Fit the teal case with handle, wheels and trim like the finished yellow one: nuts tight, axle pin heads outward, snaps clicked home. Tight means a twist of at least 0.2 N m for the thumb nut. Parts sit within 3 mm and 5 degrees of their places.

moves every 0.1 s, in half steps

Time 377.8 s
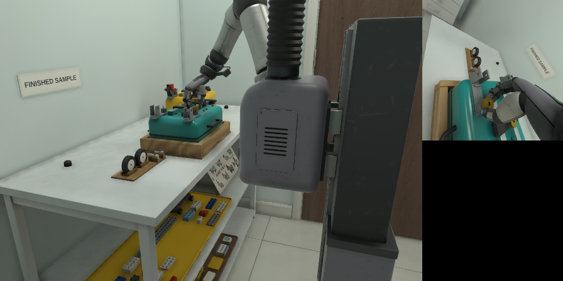C518 R486556525500600500403500477017t512524604i520553605m505555604r492536546e528476475

R498496502500636500500t504527489i498490497m499490496
R498496502502636500500t503521492i499492497m499492496e437482387
R500498502500636500500t501507498i500497499m500497499
R498498500500628498500t500499500i500501500m501501500
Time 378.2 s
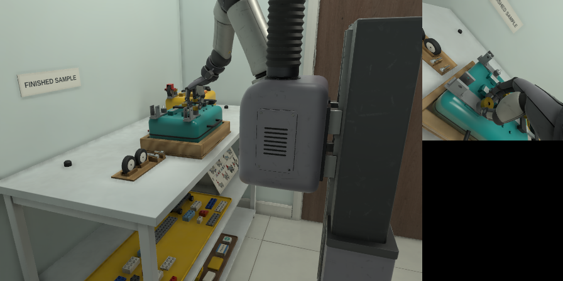C518 R486556526500600499415500552018t512523604i520554605m505555605r492536546e517472457

R498498498502592500500t499498500i500502500m501502500e432520415
R498498498502542500500t500497500i500503500m500503500
R500500498502476500500t500496500i500504500m500504500
R500500500500420500500t501494500i500505500m500505500r500499504
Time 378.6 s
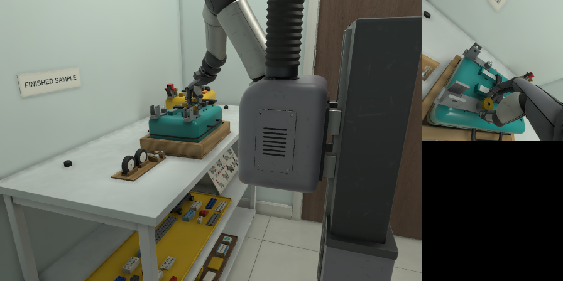C518 R486556526500600500430500571025t512520604i520557605m505559605r492536546e510474448

R500498500500384500500t501496500i500505500r500497505e569488600
R502498498500368500500r500498506
R500498498502366500500r500499505
R501498496502366500500r500500504e532532601
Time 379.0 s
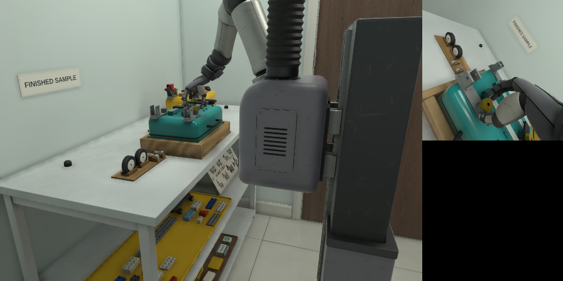C518 R486556526500600500400500500033t513516604i520562605m506562605r492534554e521473464

R502498498500366500500
R502500498500366500500e500552587
R502500498500366500500
R502500498500366500500e478560567
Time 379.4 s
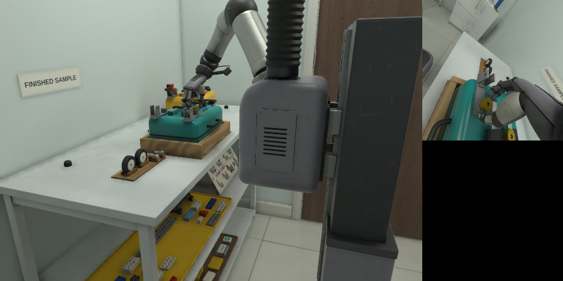C518 R486556526500600501429501430033t513516604i520562605m506562605r492534555e522481479

R502498498500366500500
R502498498500366500500t500504500i500497500m500497500
R503498496498366500500t500505500i500491500m500491500e477552538
R501498496498374500500i500496500m500496500e494544535
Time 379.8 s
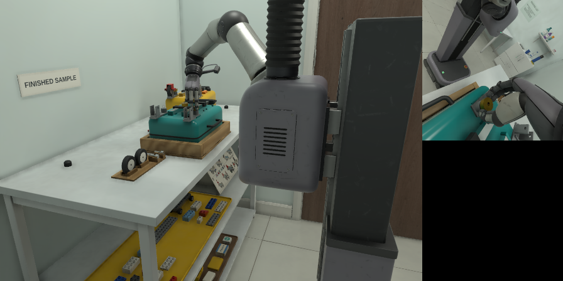C518 R486556525500600500499500400024t513520604i520557605m506557605r492534555e518490487

R500498498500410500500t500504500i500496500m500496500
Rt500502500i499500500m500499500
R500496498t500513497i499494499m499494498r500500499
Rt502525491i498489497m499489496r500500497
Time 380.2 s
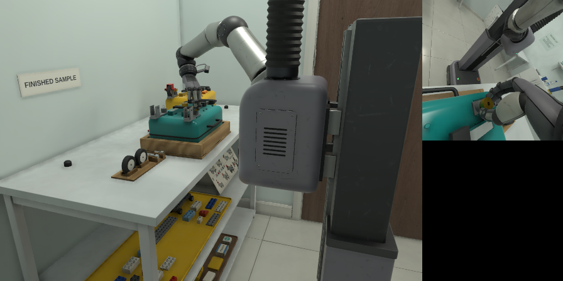C518 R486556526500600500528500404019t514522604i520554605m505554604r492534555e518493490

Rt502525490i499489496m499490495
R501498496500500500500t501525490i499489496m500490496r500500498
Rt501527488i498487495m500488494r500500498
R501496496t502530486i498486495m500487494r500500498
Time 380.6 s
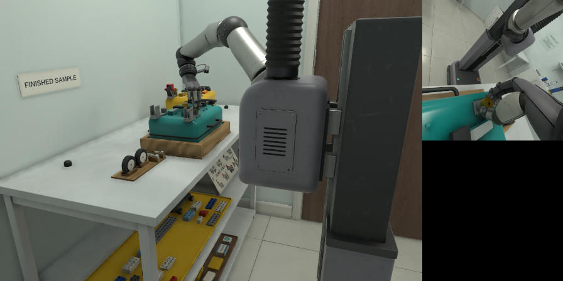C518 R486556526500600500529500404017t515524604i520553604m505554604r492534552e518493490

Rr500500498
Rt501529486r500500498
Rt501528487i497487495r500500498
Rt500526489i497488496m499488495r500501498
Rt500524490i498489496m499489495
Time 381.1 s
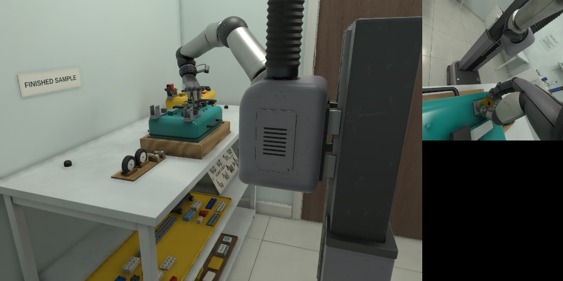C518 R486556526500600500529500404017t514524604i519554605m505554604r492535548e518493490

Rt500523490m500490495r500501499
R499496496500522500500t500522491i499490496
R499496496500562500500m500490496r500501499
R501496496500600500500t500524491
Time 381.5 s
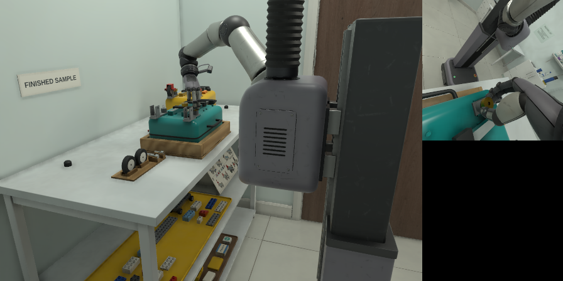C518 R486556526500600500510500401017t513524604i520553604m505554604r492536547e519493490

R501496496500622500500t501526489i498488496m499488495
R499496496500630500500t501514496i499494499m500494498
R498496498500632500500t501500500i500501500m501500500e555444463
R498498498500610500500t501499500i500502500m500501500
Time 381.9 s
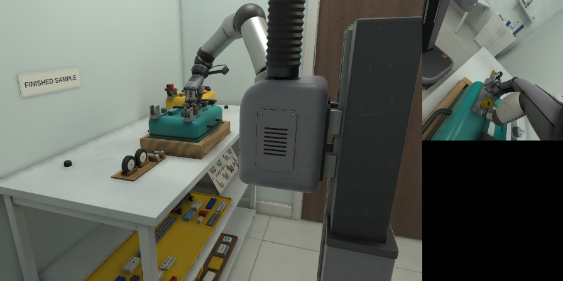C518 R486556526500600501441500419020t512522604i520554605m506555605r492536547e529485488

R500498500500570500500t501498500i500503500m500503500
R500500500500510500500t501497500i500504500m500504500
R500500500500446500500t501495500i500506500m500505500r500499502
R500502500500402500500r500498505e462548540
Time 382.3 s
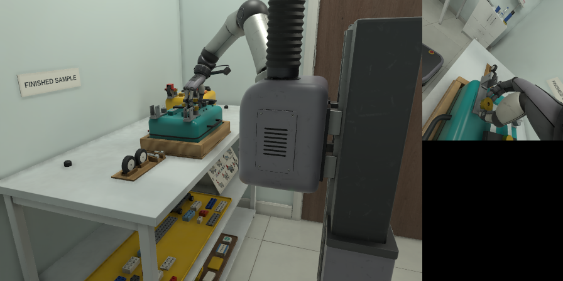C518 R486556526500600501440500420029t513518604i520560605m505560605r492535548e531483486

R500500500500378500500t500497500m500503500r500498505
R500500498500372500500t499505501i500492501m500496501r500499506
R500498498500370500500i500491501m500491501
R502498498500392500500i500496500m500496500
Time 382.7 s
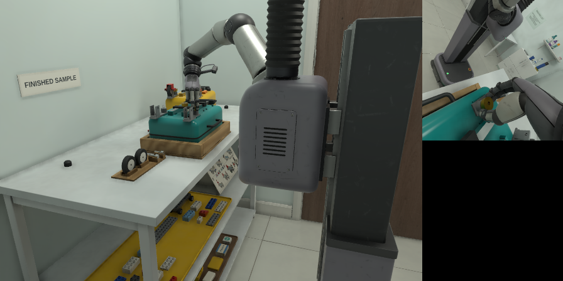C518 R486556526499600501508501400022t513521605i520555606m505556606r492534555e523491491

R500498498498432498500t500506500m500495500
Rt500507499i499495499m500496499
R500498498500490500500t501519493i498488497m499490496r500500498
Rt503530486i498482494m499485492e493498495
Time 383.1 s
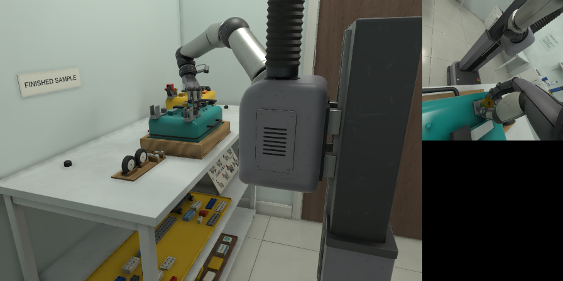C518 R486556526500600500529500404017t513524605i520553605m505554605r492534554e519494491

Rt501524490i498486495m500488494r500500497
Rm500488494
Rt501525490m500487494r500500498
Ri498486495r500500498
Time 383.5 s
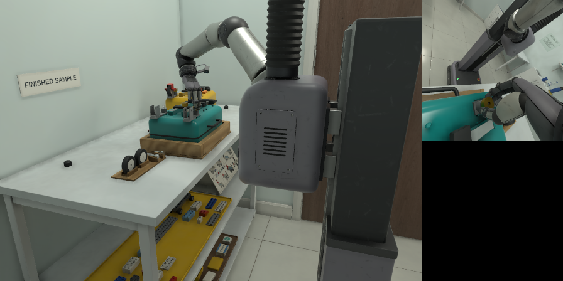C518 R486556526500600500529500404017t513524604i520553605m506554605r492534551e518494491

hold
Ri498487495r500500498
hold
Rt501524491i497488496m499488495r500501498
hold
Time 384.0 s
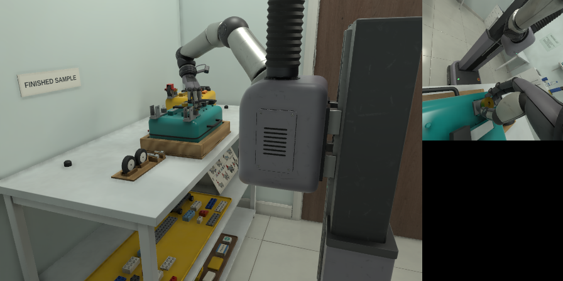C518 R486556526500600500529500404017t513524604i521552605m506554605r492534549e518494490

R500498498500504500500
R500498498500522500500r500501499
R500498498500542500500
R500498498500558500500
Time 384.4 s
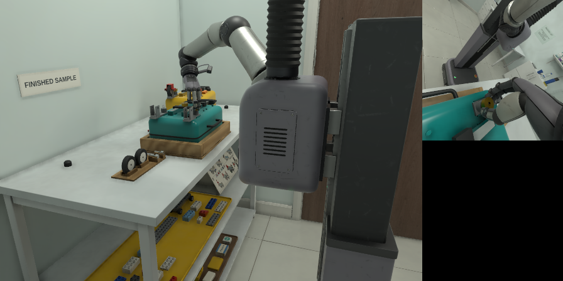C518 R486556526500600500519500402017t512524604i521552605m506554605r492535548e520493491

R498498498500566500500
R498498498500568500500
R498498498500570500500
R498498498500568500500
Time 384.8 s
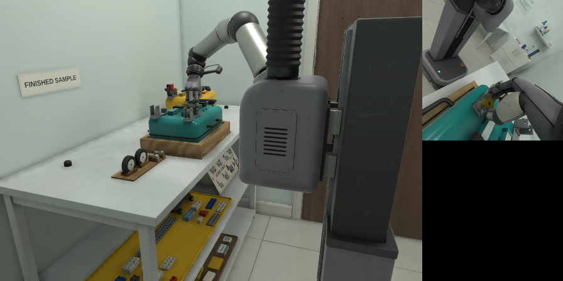C518 R486556526500600500481500402017t512524604i521552605m506554605r492536547e525490491

R498498498500568500500t504523492r499501499e528470483
R498498498500568500500
R498498500500568500500
R500498500500568500500
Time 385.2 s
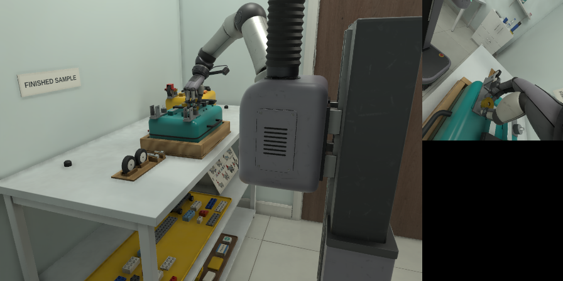C518 R486556526500600500441500420017t512524604i521552605m506554605r491537546e530485488

R500498500500568500500e520468469
R500498500500568500500e502466458
R500498500500568500500t503522492i497490496m499489495e481466448
R500498500500568500500t503521492e470468444
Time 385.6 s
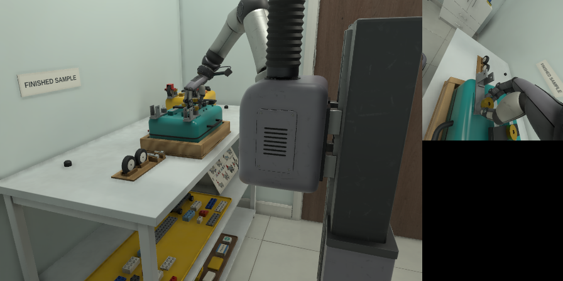C518 R486556526500600500414500448017t512524604i520552605m506554605r491537546e531480481

R500498500500570500500e464470443
R498498500502568500500t504523491i498488496m498488495e464474441
R500496500502568500500t505526489i498487495m498486494
R500496500500568500500t505528488i498486495e472482444
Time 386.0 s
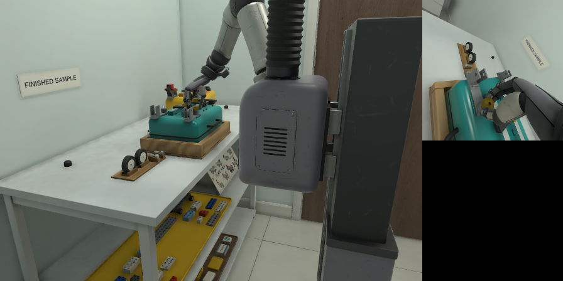C518 R486556526500600500401500485016t512524604i520552605m504554605r491537546e526475472

R500496500500566500500e461488444
R500498498500500500500m500485493e500500500
R498498498t507527489
hold
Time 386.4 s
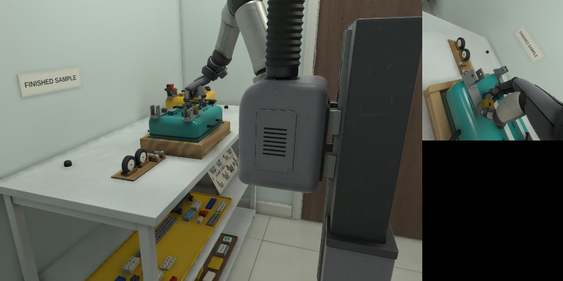C518 R486556526499600500400499492016t512524604i521551605m505554605r491537546e524474469

hold
hold
R501498496500502500500
R500498498500516500500t505524491i497489496m500488495e486498485
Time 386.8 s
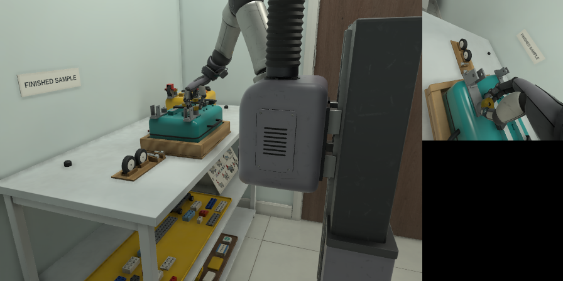C518 R486556526499600500400499491016t512524604i521551605m505554605r491537546e525474470

R500498498500530500500t505522492i497490496m500489495e471496470
R500498498500542500500t505521493i498491497
R500498498500546500500t505520493m499490496
R500498498500550500500
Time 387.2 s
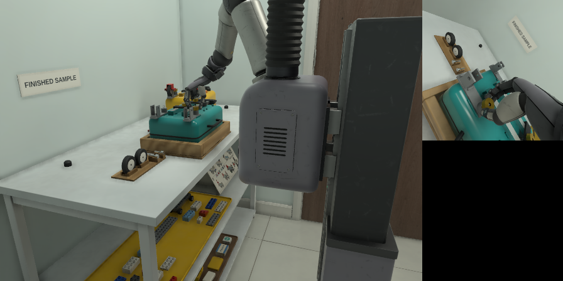C518 R486556526499600500401499514016t510524604i520551605m505555605r491537546e521473465

R500498498500548500500t507520493i498492497
R500498500500540500500t508521493i498491497m500487495e480498466
R500498500500528500500t508522492m500486494
R500498500500522500500t508523491i498490496
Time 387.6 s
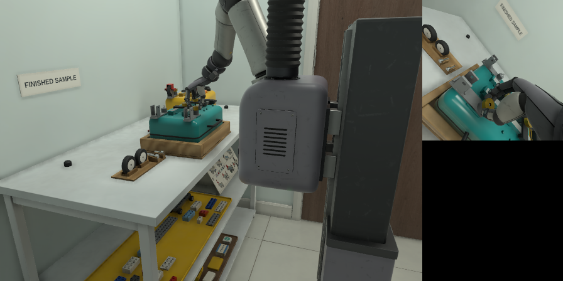C518 R486556525499600500406499534016t510524604i520551605m506555606r491537546e518472459

R500498500500518500500t509523491
R500498498500496500500i498491497
hold
hold
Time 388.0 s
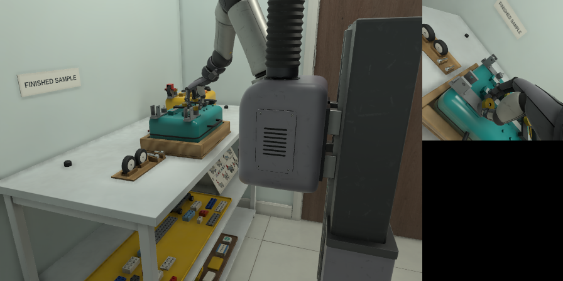C518 R486556526499600500406499534016t511524604i521551605m506555606r491537546e518472459

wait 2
Rt506515496i498494498m499490496
Rt501504499i500499499m500498499
Rt500499500i500501500m500501500
Rt501498500i500502500m500502500
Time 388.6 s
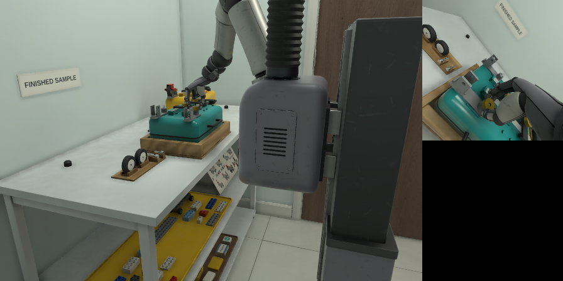C518 R486556525499600500406499533019t510523604i521552605m506556606r491537546e518472459

Rt501497500i500504500m500503500
Rt501495500i500507500m500505500r500500501
Rt501494500i500510500m500506500r500499504
Rt501496500i499507500m500503499
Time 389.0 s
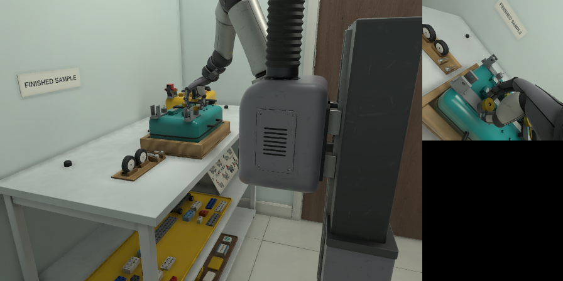C518 R486556526499600500406499534030t511518604i521559605m506562606r491536548e518472459

Rt501498500r500499504
Rt501500500m499500500r501499504
Rr501499504
Rr500499503
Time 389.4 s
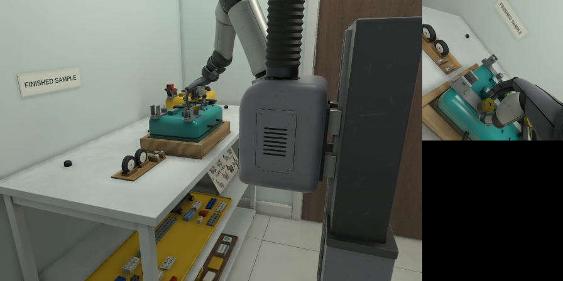C518 R486556526499600500406499534034t512516604i520563605m505563605r492535553e518472459

Rr500499502
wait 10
R498500498
hold
hold
hold
R500478498
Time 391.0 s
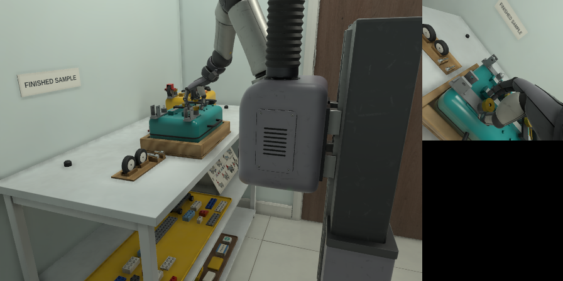C518 R486556525499600500406499534034t512516604i520563605m505563606r492534555e518472459

R500456498
R500426498e491494462
R500410498e478500453
R499412496e477502459
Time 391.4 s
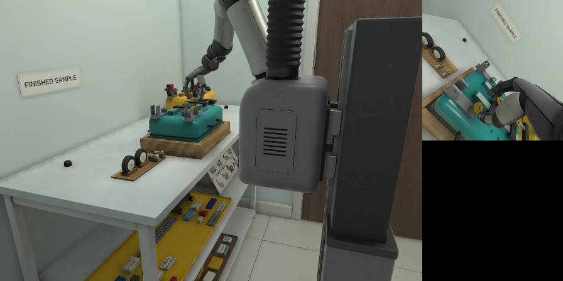C518 R486545526499600500406499534034t512516604i520563605m505563606r492534555e517472454

R499428496
R500456498
hold
R500492498
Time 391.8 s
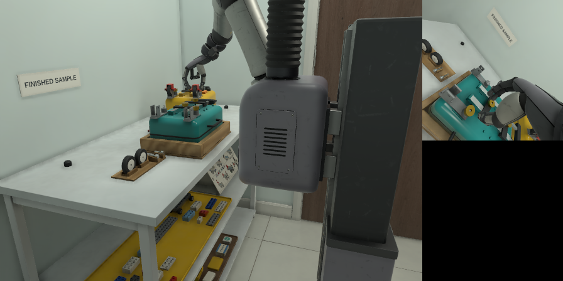C518 R486538526499600500406499534034t512516604i520563605m505563606r492534555e516472450

hold
hold
hold
R500494498
R500480498e498482500
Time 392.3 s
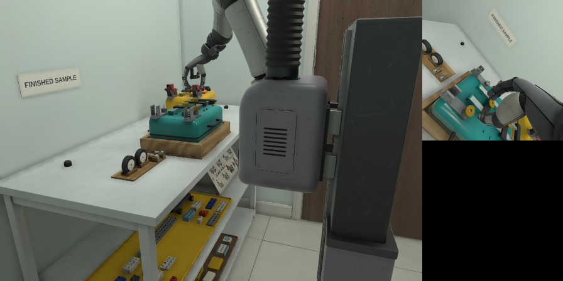C518 R486538525499600500406499534034t512516604i520563605m505563606r492534555e516472450

R500462498e498464500
R498444498e498450500
R498436498e500446498
R500436498e502446498
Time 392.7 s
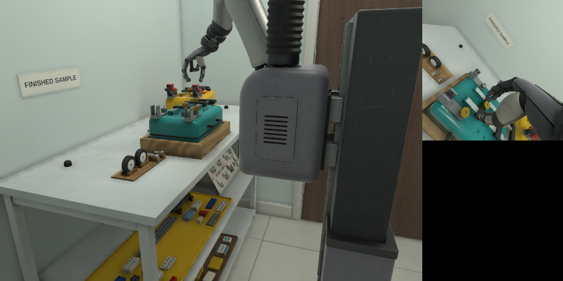C518 R486530525499600500406499534034t512516604i520563605m505563606r492534555e516465450

R500446498e502448500
R500462498e499452504
hold
hold
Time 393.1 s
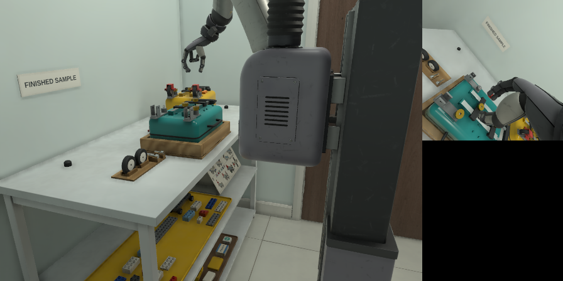C518 R486523525499600500406499534034t512516604i520563605m505563606r492534555e516457450

hold
hold
hold
R499500494498500500500
R496508487492500499500
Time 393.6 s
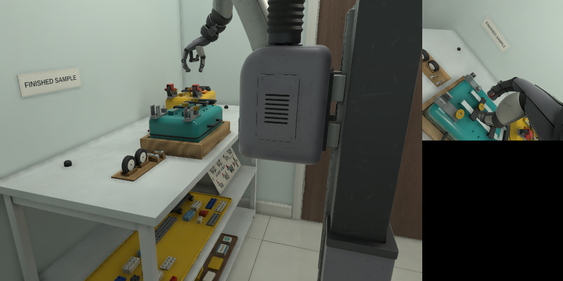C518 R486523525499600499406500534034t512516604i520563605m505563606r492534555e516457450

R490518474482498497500e506500509
R485528459472498495500e511498516
R480536442461496493500e516496523
R477542425452496487500e517498529
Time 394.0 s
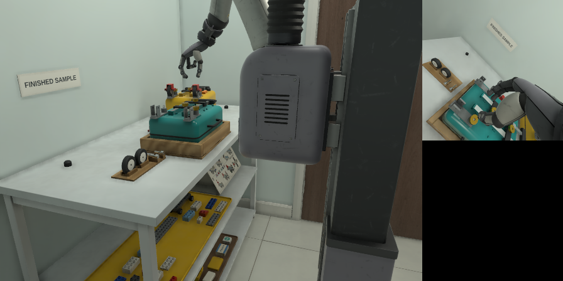C518 R484528518503598483406508532034t512516604i520563605m505563606r492534555e517456452

R476544408444494482500e522498535
R476540396437494476500e525500539
R480534385434492470500e529500544
R486524376436490462500e532502546
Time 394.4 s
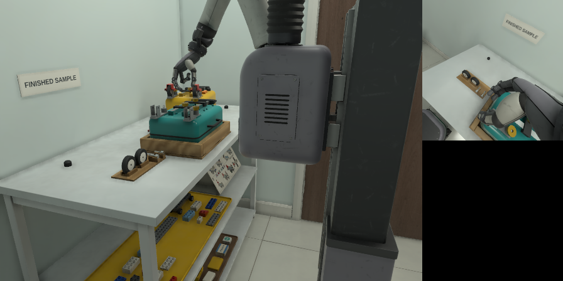C518 R480534499517585450407531521034t512516604i520563605m505563606r492534555e521456458

R495514371439486452500e536504549
R503502372449484444500e539508552
R510490380460482440500e541510554
R513480393477480437500e543512556
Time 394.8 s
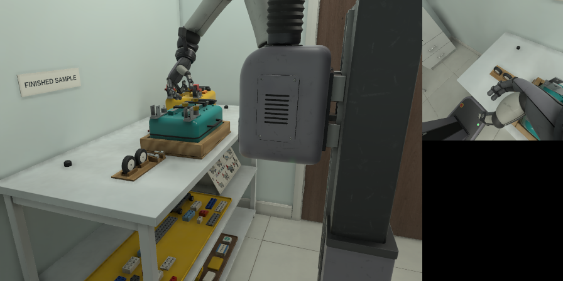C518 R481534478545557432421562500034t512516604i520563605m505563606r492534555e527457466

R517478406495480438500e542518558
R514484421516478444500e536522559
R510498435534478457500e526530560
R497512447547476474500e518534560
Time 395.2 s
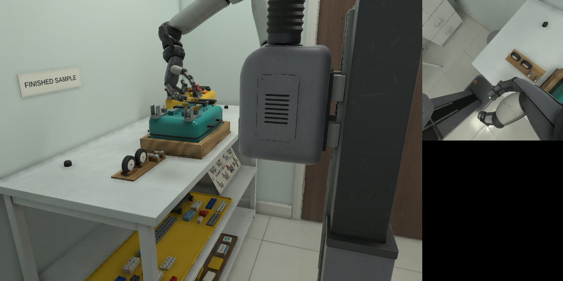C518 R485532465569545444444583498034t512516604i520563605m505563606r492534555e533460476

R483516458556480494500e510538559
R466510465558484515500e508540556
R450498473557492533500e511542553
R437480476554500550500e513542551
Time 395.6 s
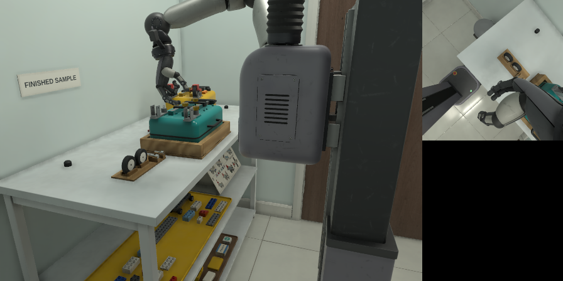C518 R479534461569565468437576519034t512516604i520563605m505563606r492534555e534467485

R427460479545510563500e516542548
R420438481538516572500e518540544
R420420483529520578500e519540540
R425406486520522581500e520540536
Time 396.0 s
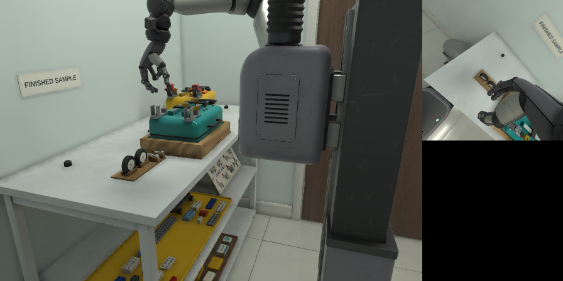C518 R465525458534592481416539538034t512516604i520563605m505563606r492534555e537473492

R435398488512520579500e517536531
R445406492510514569500e510534526
R452430493513502551500e493528519
R460466495517490528500e476522512
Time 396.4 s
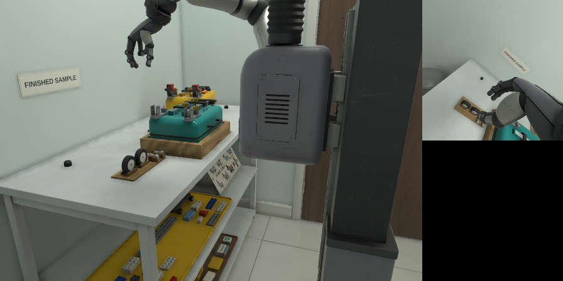C518 R455512458498599487410504544034t512516604i520563605m505563606r492534555e538479497

R469496494521482508500e466514506
R479514494521480498500e467510502
R487518496518482493500e474508499
R492514497511488494500e482506499
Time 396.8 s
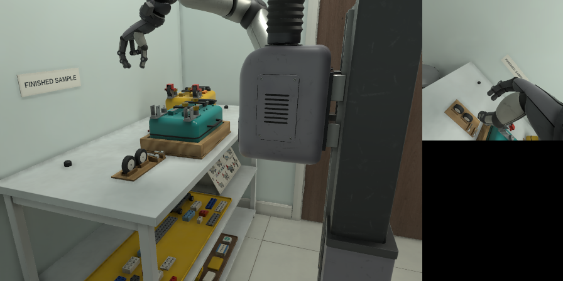C518 R451513457499600497406500535034t512516604i520563605m505563606r492534555e533481497

hold
hold
R499500496
hold
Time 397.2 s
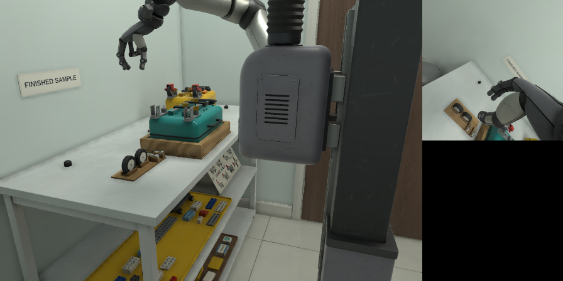C518 R451514457500600499406500533034t512516604i520563605m505563606r492534555e532481497

hold
hold
R500502498
R500514498e500516502
R500532498e500532500
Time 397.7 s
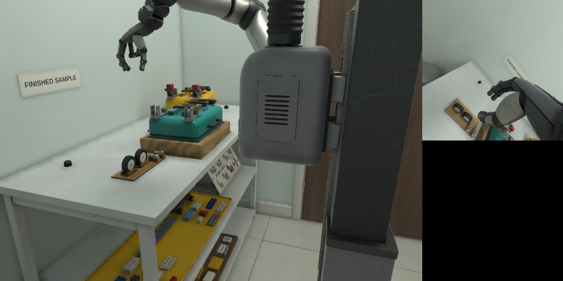C518 R451515457500600499406500533034t512516604i520563605m505563606r492534555e532482497

R500550498e500548500
R500560498e500556500
R500562498e500558502
R500554498e500554500
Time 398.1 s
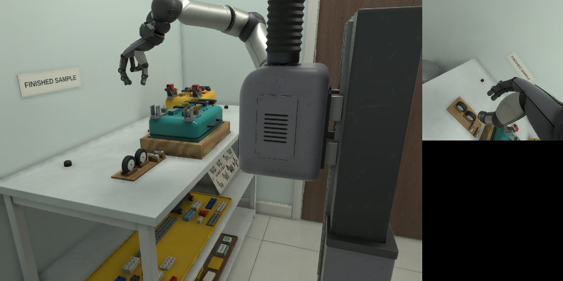C518 R451525457500600499406500533034t512516604i520563605m505563606r492534555e532490498

R501540496e498548498
hold
hold
hold
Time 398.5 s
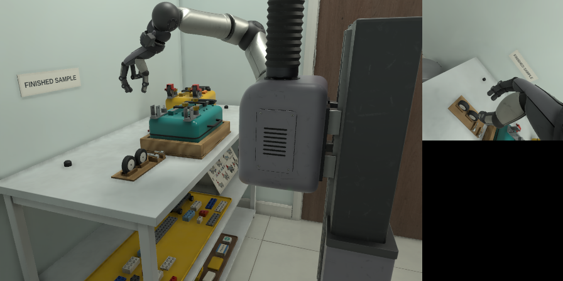C518 R451529457500600499406500533034t512516604i520563605m505563606r492534555e532496497

hold
hold
B500498500
B501493500
R500498500 B501486500
